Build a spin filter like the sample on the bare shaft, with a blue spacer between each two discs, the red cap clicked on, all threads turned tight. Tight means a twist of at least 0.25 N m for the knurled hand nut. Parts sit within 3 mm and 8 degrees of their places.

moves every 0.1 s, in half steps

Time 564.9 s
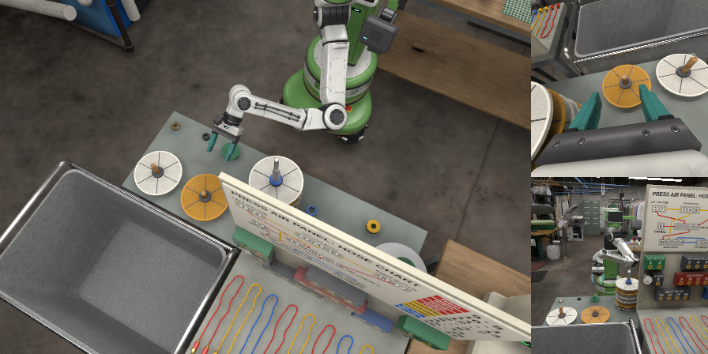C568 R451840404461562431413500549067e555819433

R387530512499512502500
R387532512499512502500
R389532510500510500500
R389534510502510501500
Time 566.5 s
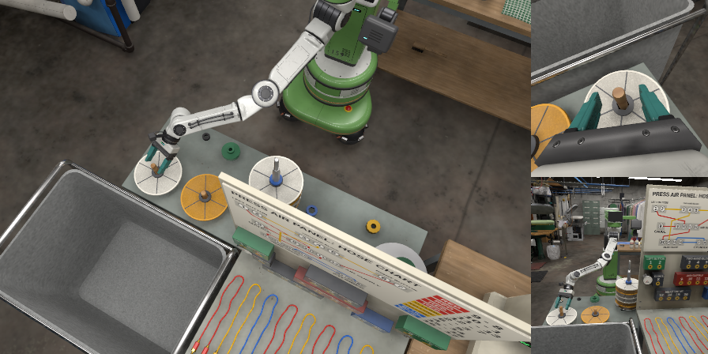C568 R386869406446561443428500569067e498812454

hold
hold
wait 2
R498506499
R495514496
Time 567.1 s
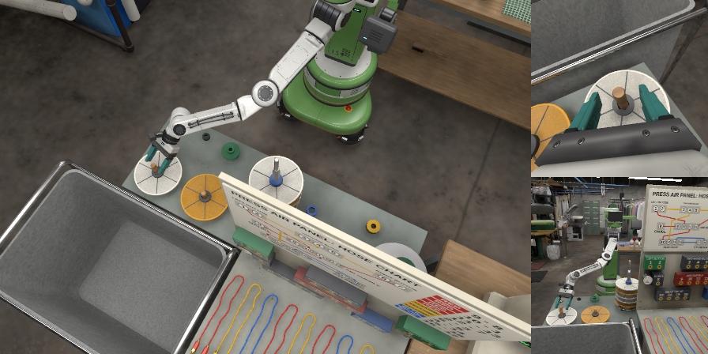C568 R386869406446561443428500569067e497812454

R494528495500498500500
R493538492
R497542495500498500500
R498536496500498500460
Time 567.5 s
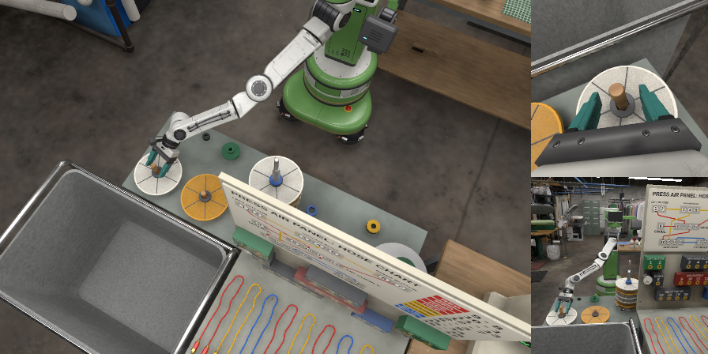C568 R384877404446562442427500568067e491811460

R498526499500498500460
R500516500500500500460
hold
R502502501500500500460
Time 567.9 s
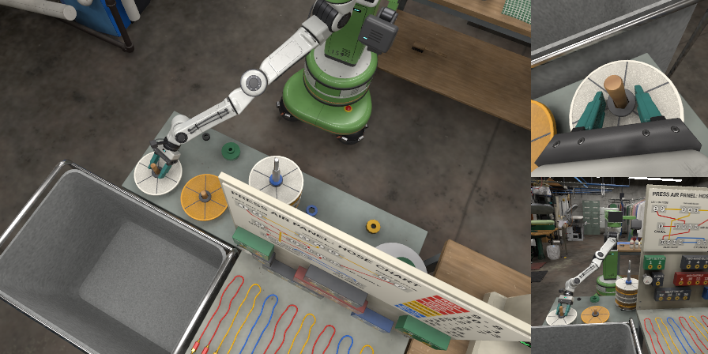C568 R384881404447562442426500568050e487810465

R500500500500500500460
R500500500500500500490
R500500500500500500490
R500500500500500500490
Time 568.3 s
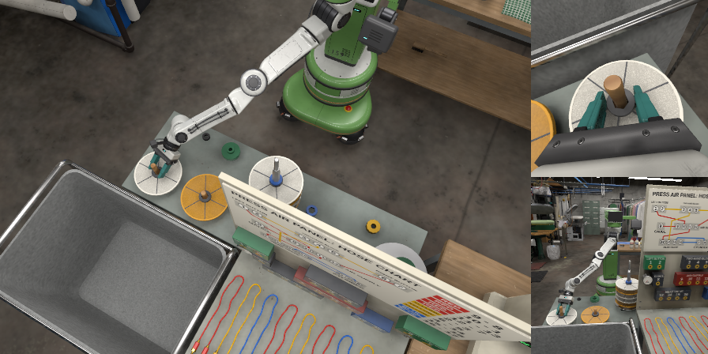C568 R384881404447562442426500568049e487810465

hold
hold
hold
hold
R500488500
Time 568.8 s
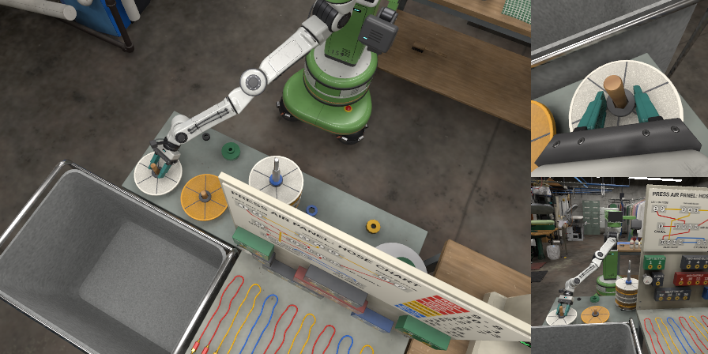C568 R384881404447562442426500568049e487810465

R500474500
R500452500
R500434500
R500422500
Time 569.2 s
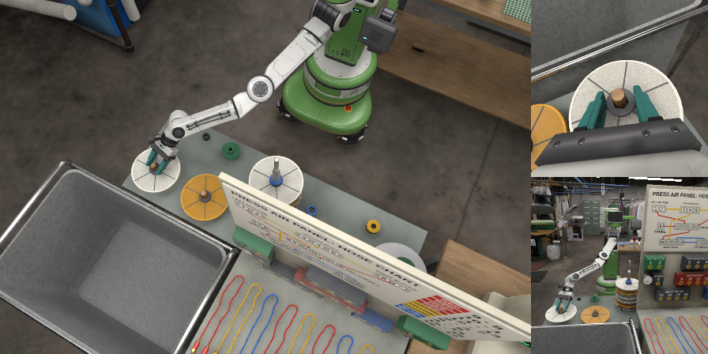C568 R384870404447562442426500568049e493810458

R503418500
R507416498
R515414497
R533412491
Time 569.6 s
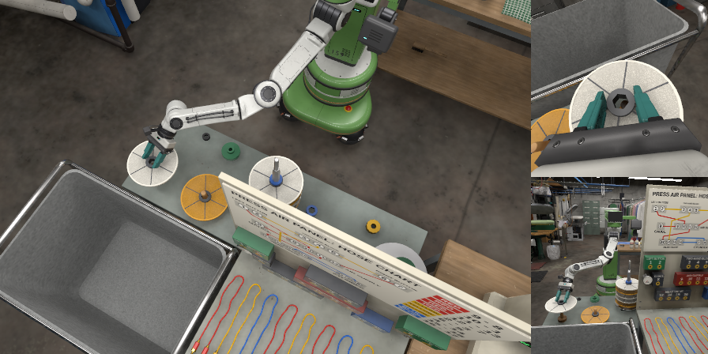C568 R387852404447562442426500568049e499807450

R551410488
R569416484
R578420483
R585426481
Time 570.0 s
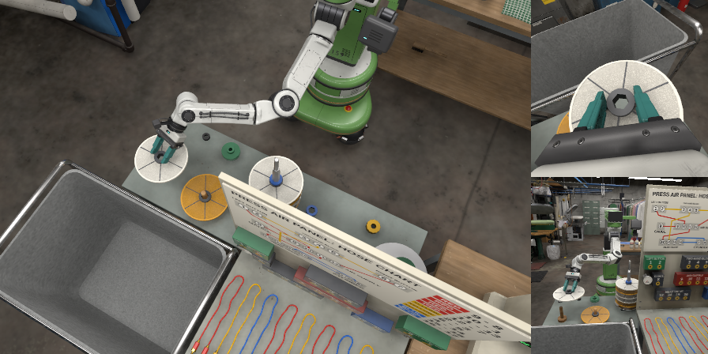C568 R401835401447561442427500568049e514805438

R588426481
R589430479
R590432478e580478465
R592432479
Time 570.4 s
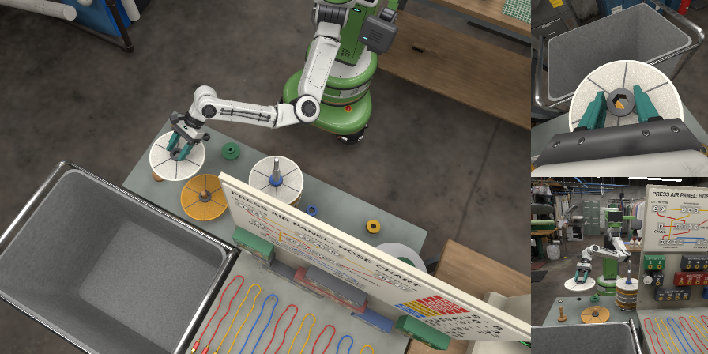C568 R420820397447561442426500568049e531802430

R592430479
R590432481
R592432479
R592432479
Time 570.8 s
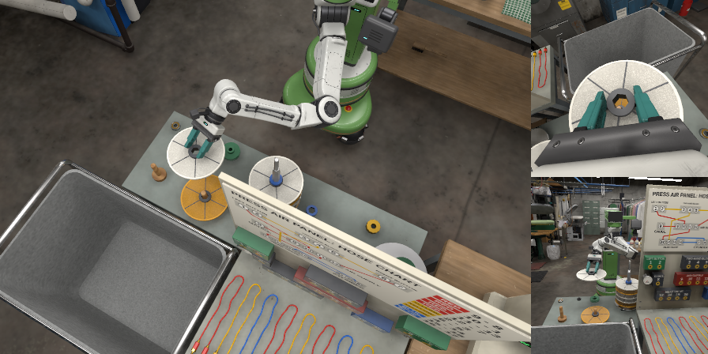C568 R440806393447562442427500568049e548798425

R592432479
R592434479
R594434479
R594436479
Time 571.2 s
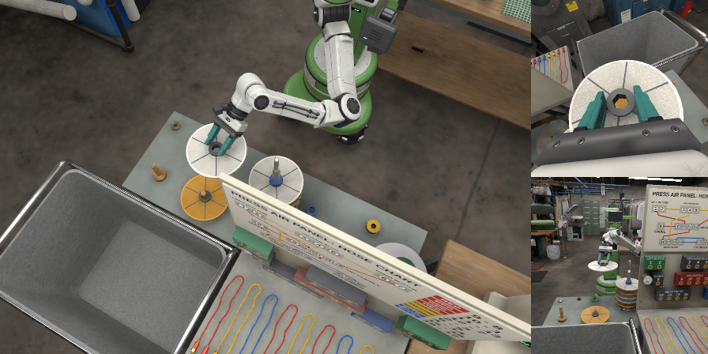C568 R459793389447562442427500568049e564793424

R597440478
R599448477
R601456477
R607470476
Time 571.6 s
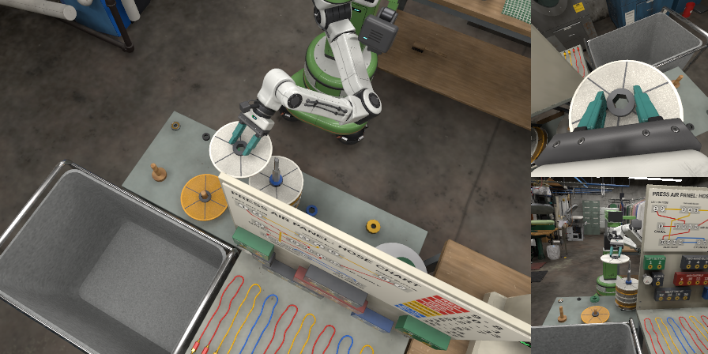C568 R481783384447562442427500568049e580790426

R610484476
R606498478
R596508480
R574512485500498500500
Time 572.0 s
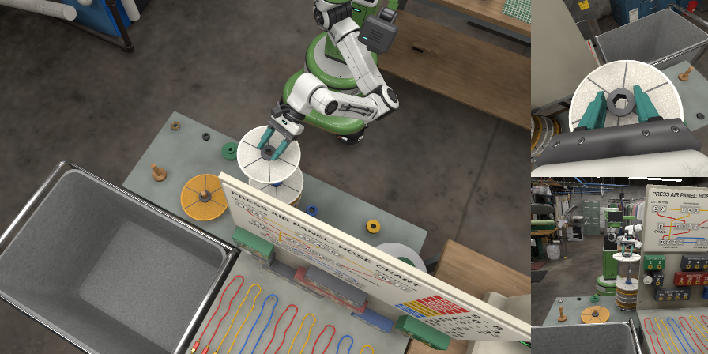C568 R502783379447562442426500568049e596794433

R547510489
R522504495
hold
hold
hold
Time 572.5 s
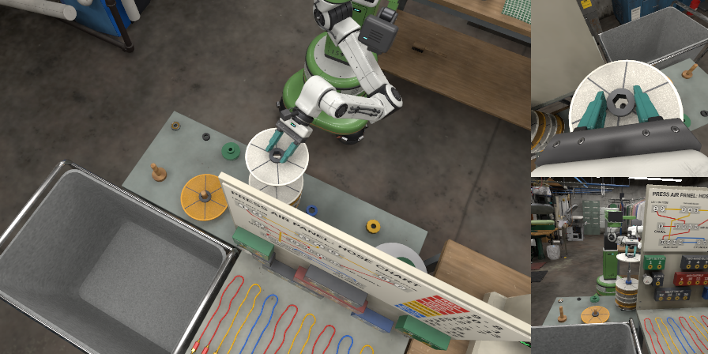C568 R506784378447562442426500567049e600797435

R499500502
hold
hold
R500498500
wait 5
R500508500
R500520500
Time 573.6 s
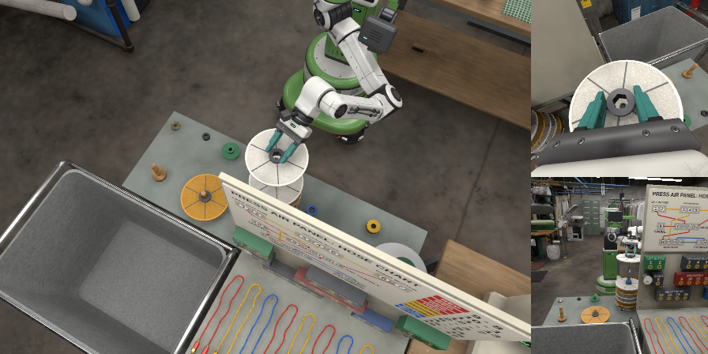C568 R506786378447562442426500567049e600797435

R500546500
R502570501500502500500
R502590501
R500592500
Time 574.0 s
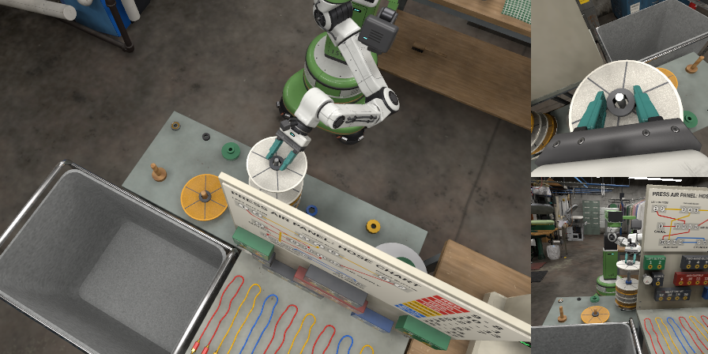C568 R506801378446561442427500568049e601808440

R499580502
R502564501e515528523
R499562502e526504519
R500568500e533492516
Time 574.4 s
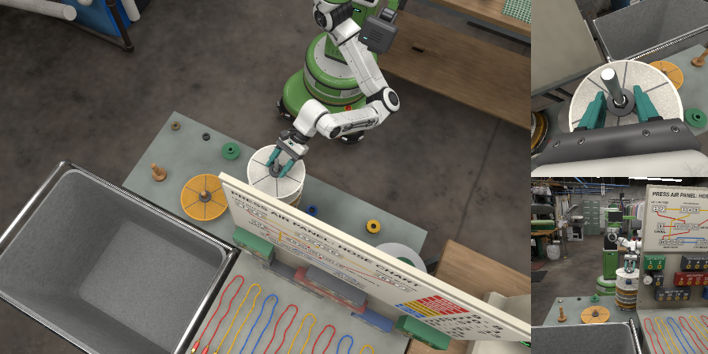C568 R506816378447562442427500568049e604815445

R502572501e533488516
R502566501e530482511
R502544501e519480505
R502524501e512484502
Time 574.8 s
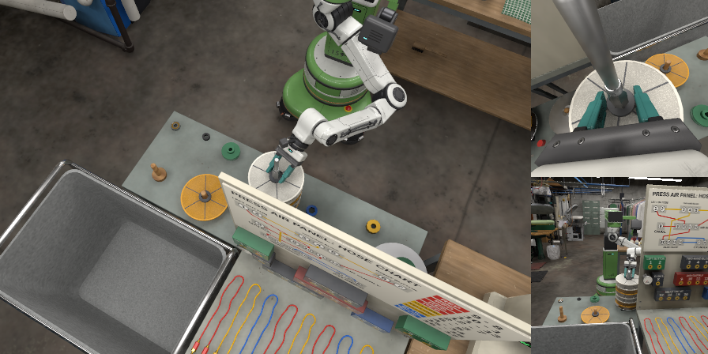C568 R506828378447561442427500568049e610812447

R500508500e506490499
hold
hold
R500500500500500500513
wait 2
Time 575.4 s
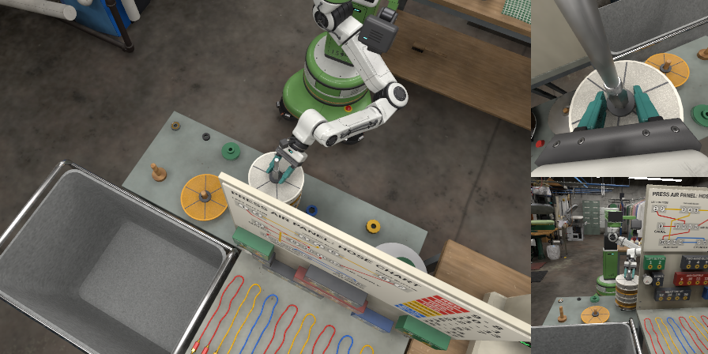C568 R506829378446561442427500568049e611811447

hold
hold
hold
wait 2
R505494507
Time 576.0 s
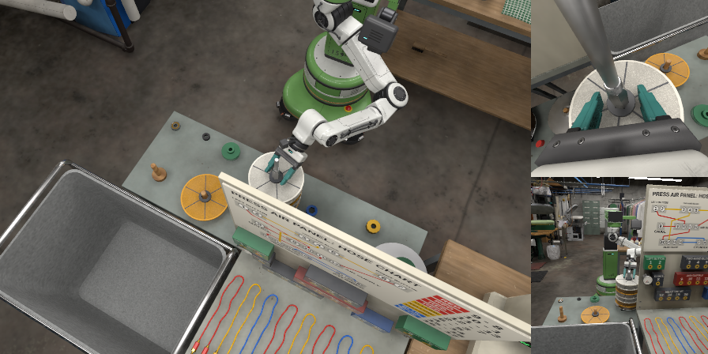C568 R506829378446561442427500568062e611811447

R514486514
R531474525
R550468533500498500500
R576472533500496500500
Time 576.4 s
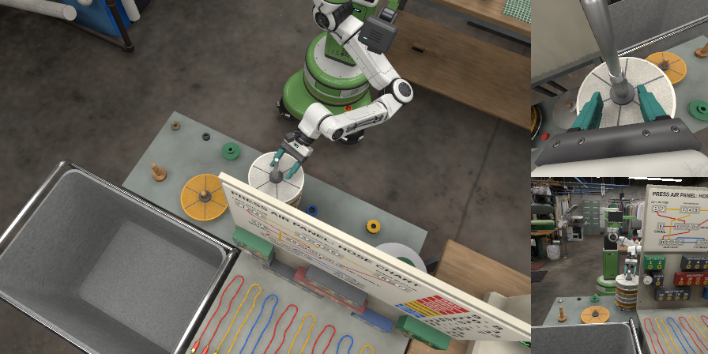C568 R512824383447561442426500567062e616809451

R594482527500492500500
R605500516500490500500e567486573
R607516504501488498500e569472574
R600538491500486500500e561456565
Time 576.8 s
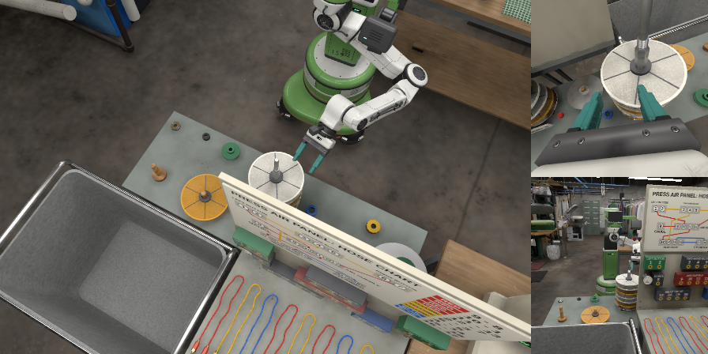C568 R534824387451561438422500562062e631806466

R585560481500486500500e548450549
R565580470500486500500e530452524
R547590464500486500500e508460496
R527598460500488500500e492482478
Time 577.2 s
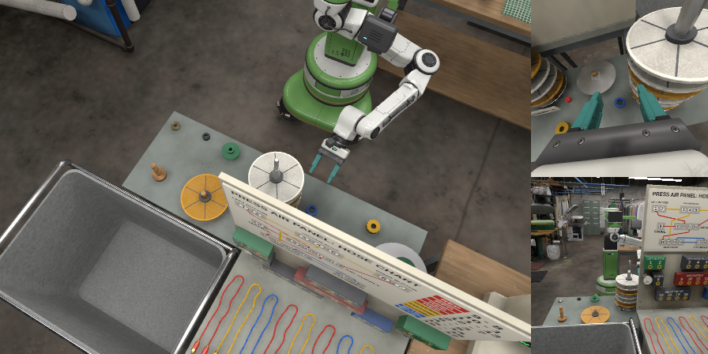C568 R548839381458561433416500554062e637797472

R511602458501488498500e477522471
R497604456501488498500e465564474
R487602459500488500500
R481598464500486500500
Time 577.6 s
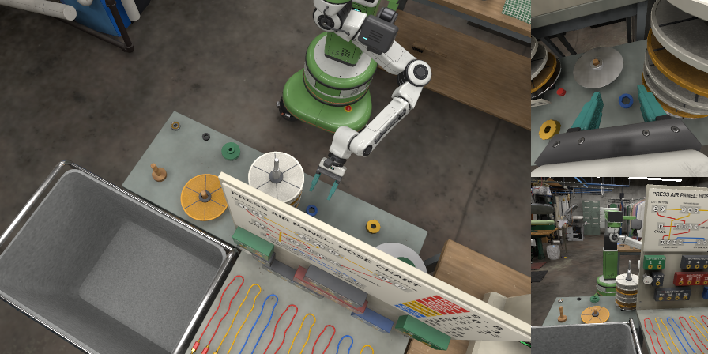C568 R548861372463561430411500546062e631807466

R477592468500488500500
R478570477500490500500
R486542486
R492518494500496500500
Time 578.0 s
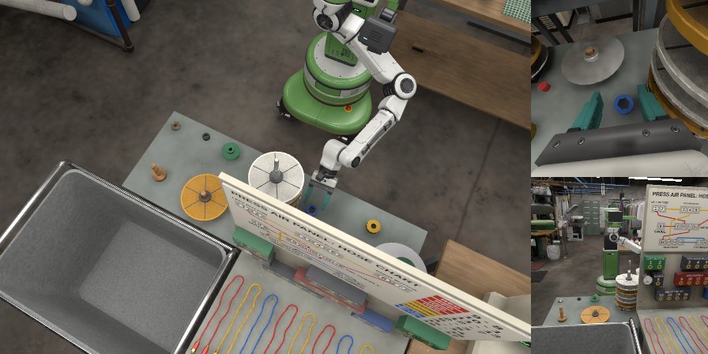C568 R544876366468561428409500540062e622819463

Re492516504
hold
hold
hold
hold
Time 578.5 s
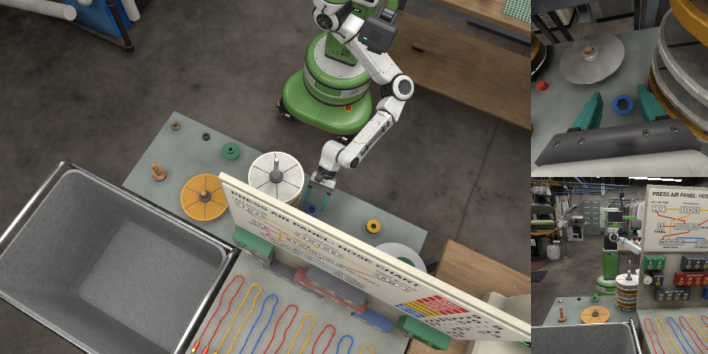C568 R544877366469562428408500539062e621821464

R500500500
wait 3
R498506499
R498514496
R497528495
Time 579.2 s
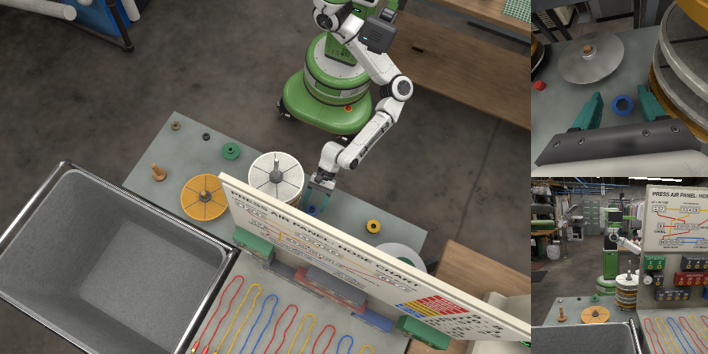C568 R544879365469561428408500540062e621821464

R498540493
R498542493
R500538497500500500460
R500526500500500500460
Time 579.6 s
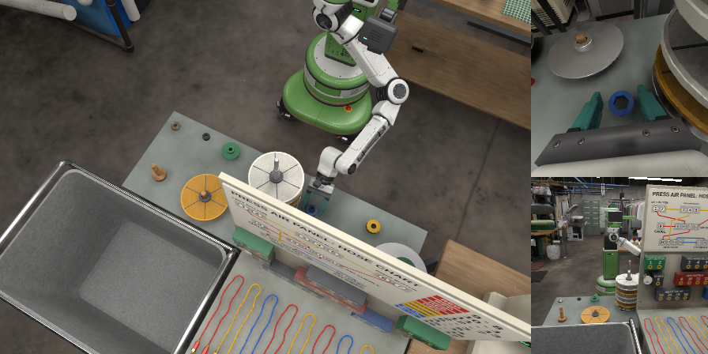C568 R543888364469562428408500540062e618824463

R500516500500500500460
hold
R500502500500500500460
R500498500500500500460
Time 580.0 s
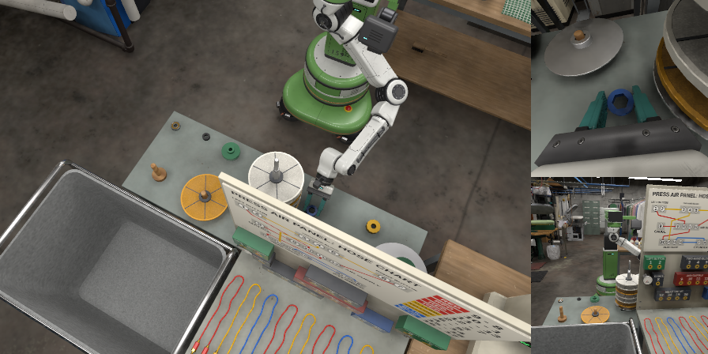C568 R543889364469561428408500540045e617825463

R500500500500500500490
R500500500500500500490
R499500502500500500490
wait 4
R502488501
R504470501500498500500
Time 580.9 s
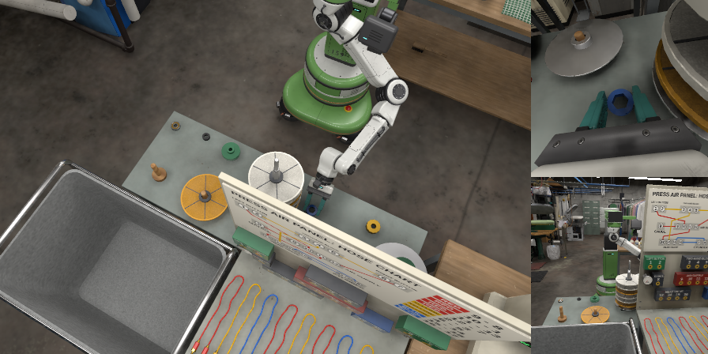C568 R543888365469562428408500540045e617825463

R512442502500494500500e518488509
R517418504500492500500e526480513
R519400508500492500500e531468510
R518392509500492500500e530460504
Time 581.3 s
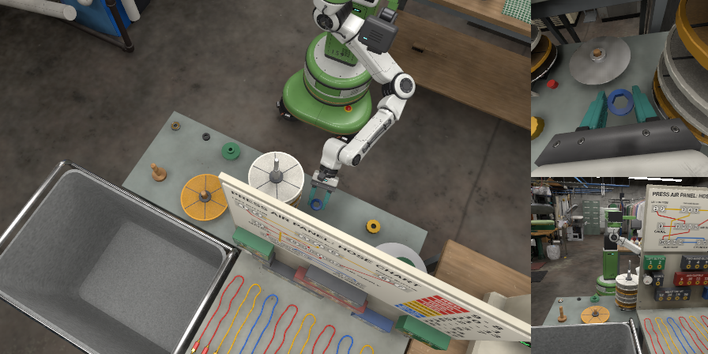C568 R547870366473561426406500534045e622820465

R510388510500490500500e524460499
R505388509500490500500e518456491
R497388507498490499500e511456483
R491390508500490500500e505454475
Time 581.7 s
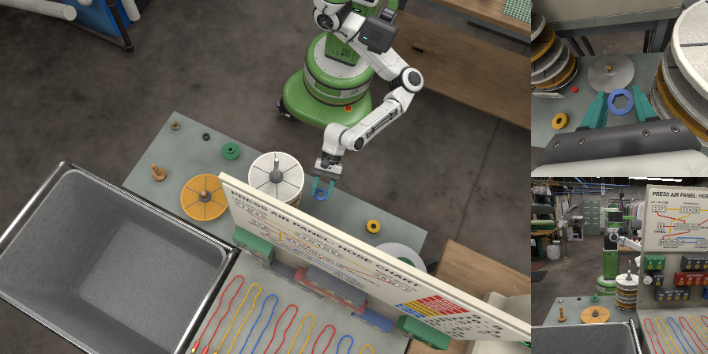C568 R547846368478561424404500528045e627811463

R481390508500490500500e496450466
R475392508500490500500e492444460
R465394508500490500500e482442452
R460396508500490500500e473440447
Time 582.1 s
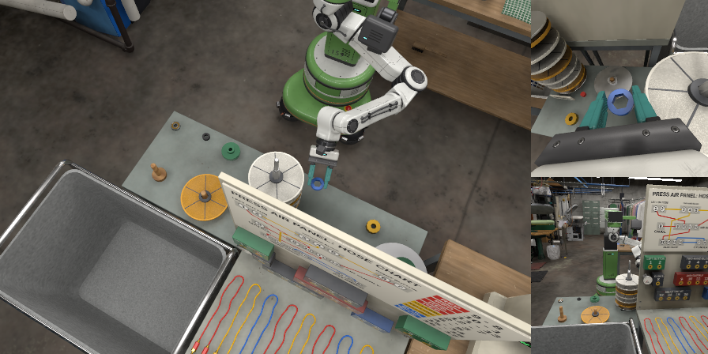C568 R542824370484561423402499520045e625800455

R452398508500490500500e461442443
R450400508500490500500
R446402510498490499500e444450442
R442406512498490499500e431470442
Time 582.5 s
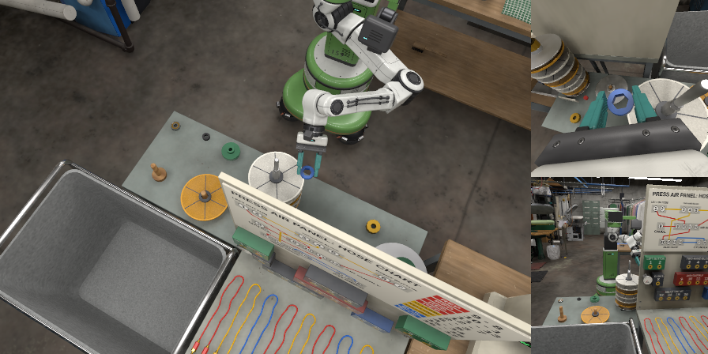C568 R531803372489561422401500513045e616788443

R433414513500488500500e414492438
R429424515500488500500e400494439
R422448519500486500500e398492445
R420472523500488500500
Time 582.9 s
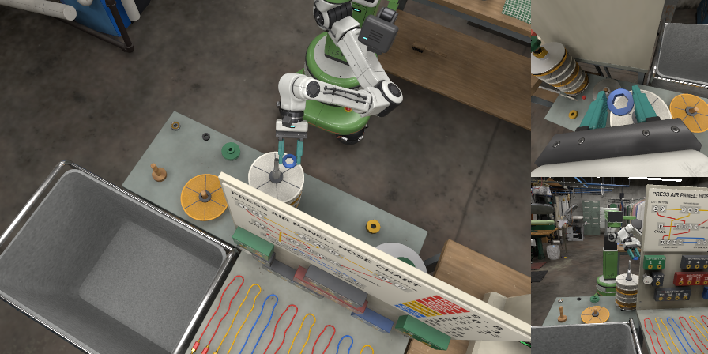C568 R515789375496562422400499504045e596786431

R435494520498490499500
R459502513498494499500
R481502508
hold
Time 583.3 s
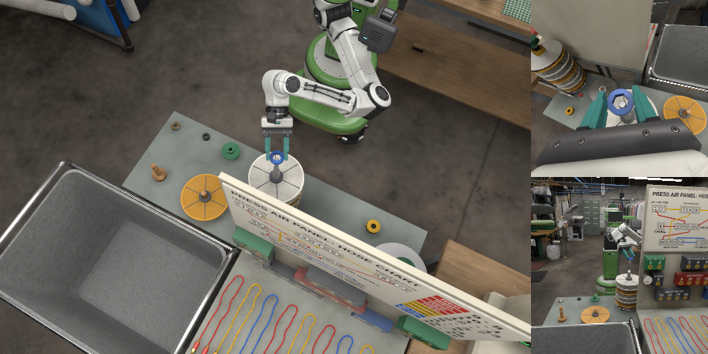C568 R508789378500561421400500500045e585783427

hold
R500500500
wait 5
R500512500
R500528500e510504503
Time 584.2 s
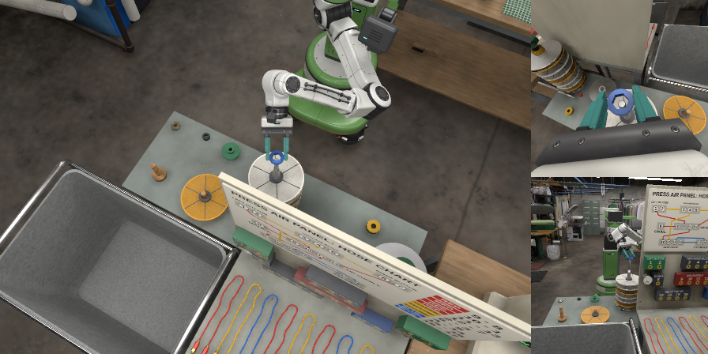C568 R508790378500561421400500501045e586784427

R500556500e513508506
R500580500e516526508
R500594500
R500590500
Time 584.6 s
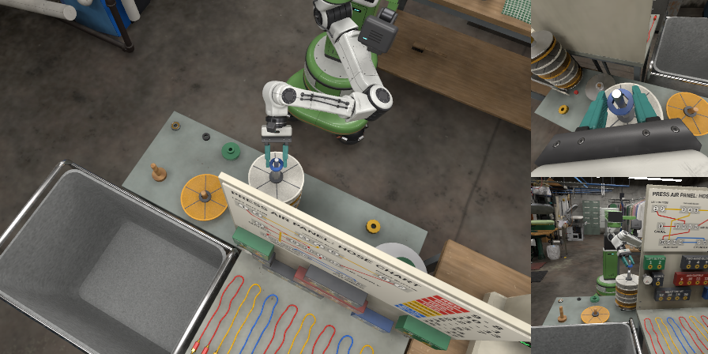C568 R508805377500561421400500501045e589789429

R502576501
R502564501
R500558500
R500558500
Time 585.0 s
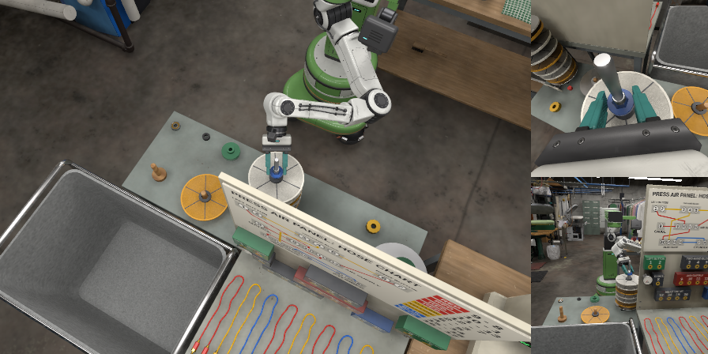C568 R508820378500561421400500501045e590798431

R500542500
R502524501
hold
hold
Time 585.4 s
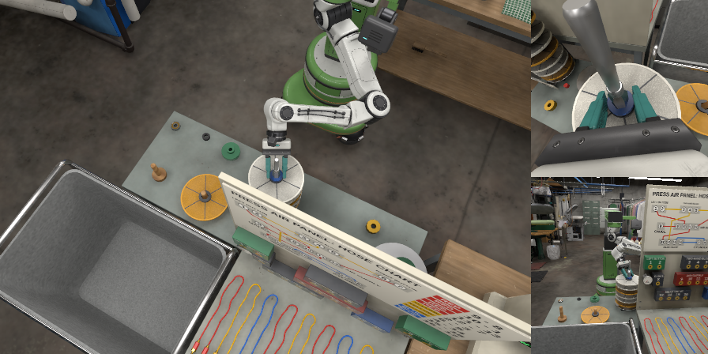C568 R508827378499561421400500501045e591801432

R500500500
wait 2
R500500500500498500513
hold
R500500500500500500500
hold
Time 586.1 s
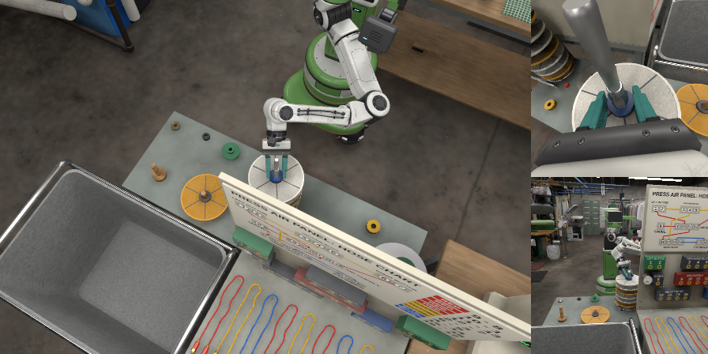C568 R508827378500561421400500500045e590801432

hold
hold
hold
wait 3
R498492509
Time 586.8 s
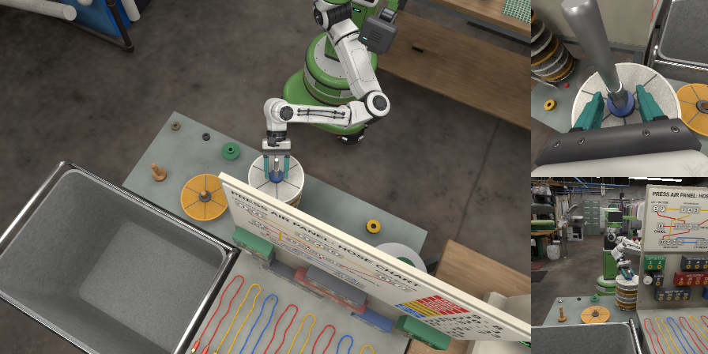C568 R508827378500561421400500500058e590801432

R498486519
R493474538
R484468554
R461470561500502500500
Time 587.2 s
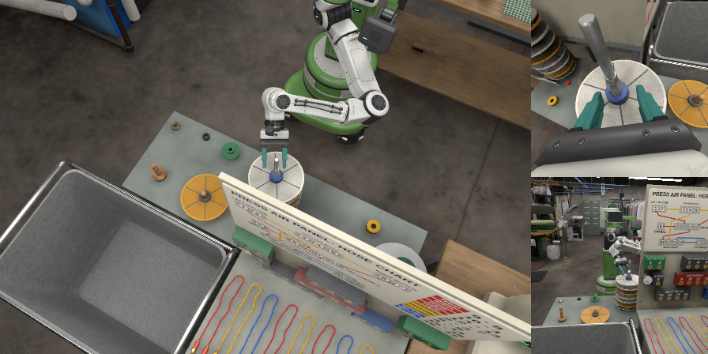C568 R505821387499561421400500501058e589799431

R435478555500506500510
R410492541500508500500
R396504524500508500500
R391518507500508500500
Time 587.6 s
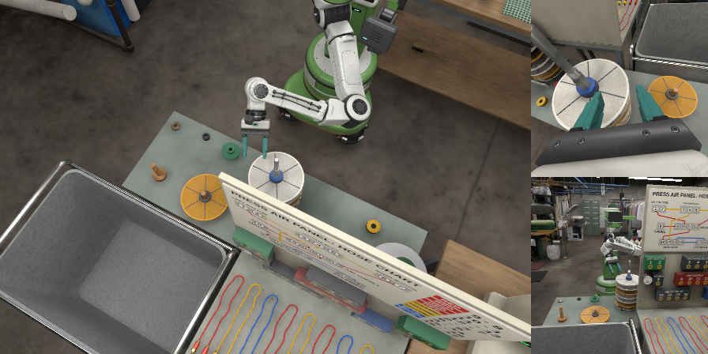C568 R486820394495561421400500506062e573798426

R393530498500508500500
R399544491500508500500
R405554484500508500500
R412564478500508500500
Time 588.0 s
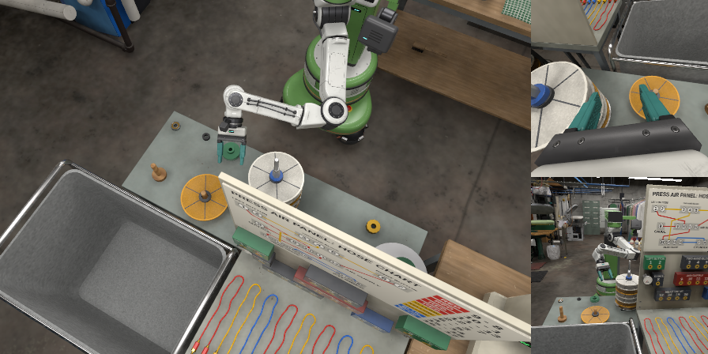C568 R465830391491562422401500511068e554800426

R419574476500508500500
R425580475500510500500
R429582473499510502500
R433586471499508502500
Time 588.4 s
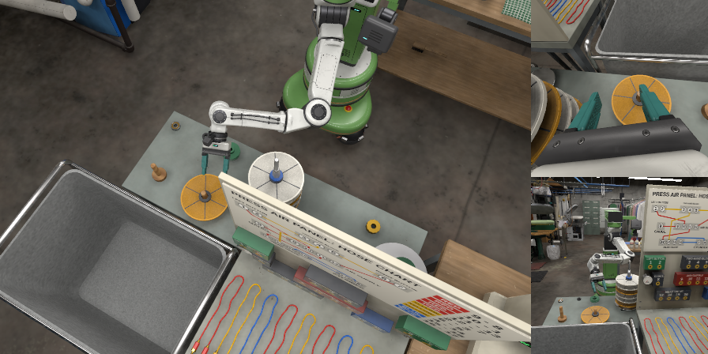C568 R449847386487562422401500517068e542806429

R439590471500508500500
R446588472500508500500
R456584472500508503500
R469564478500508503500
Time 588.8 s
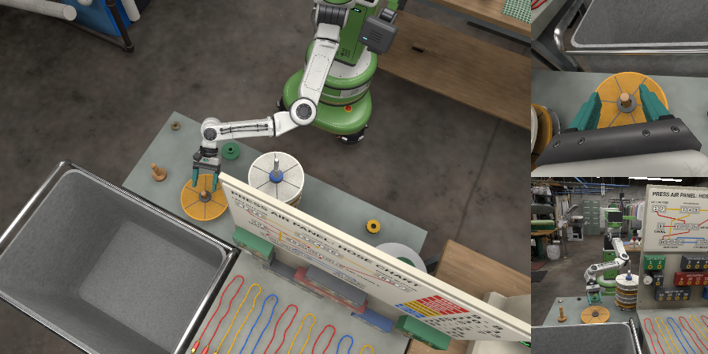C568 R438865380483562423402500522068e531813434

R483542486
R492520494
hold
hold
hold
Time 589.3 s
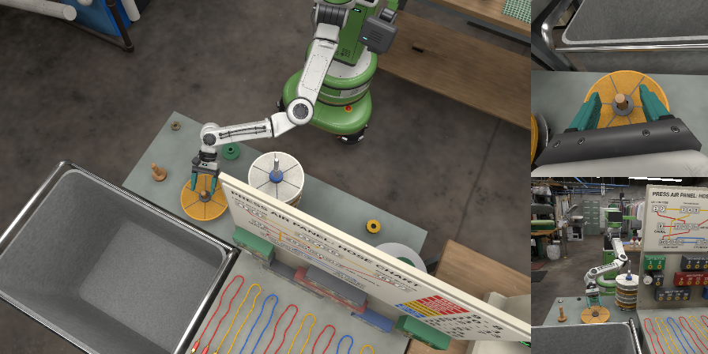C568 R436869379481562423403500523068e528815436

hold
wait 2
R500506497
R501516496500498500500
R499528494500496500500
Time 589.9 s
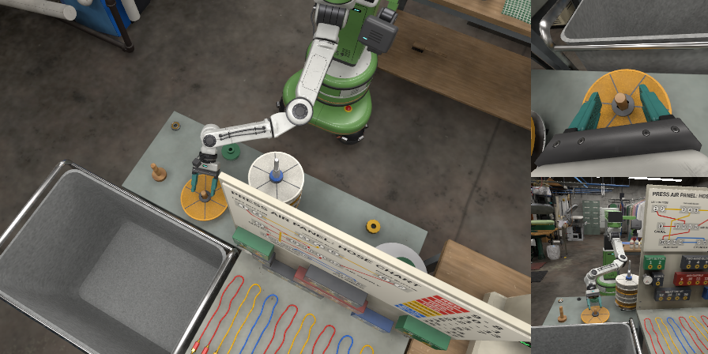C568 R436871378482562423403500522068e528815436

R498538493500496500500
R498540493
R501538496500498500460
R501526498500498500460
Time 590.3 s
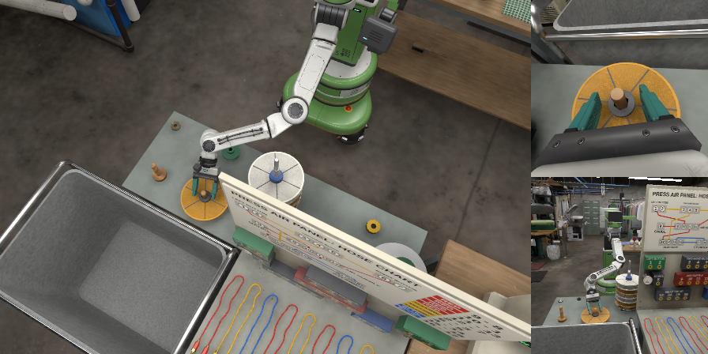C568 R436880377484562423402500520068e524818439

R500516500500500500460
hold
R500502500500500500460
R500498500500500500460
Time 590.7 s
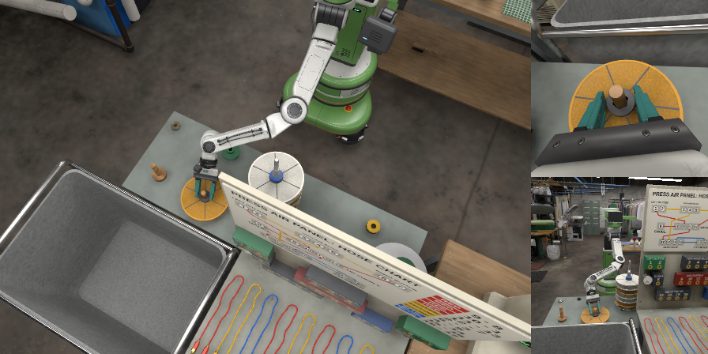C568 R436881377484562423402500520049e524819440

R500500500500500500490
R500500500500500500490
R500500500500500500490
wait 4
R500488500
R500476500
R500452500
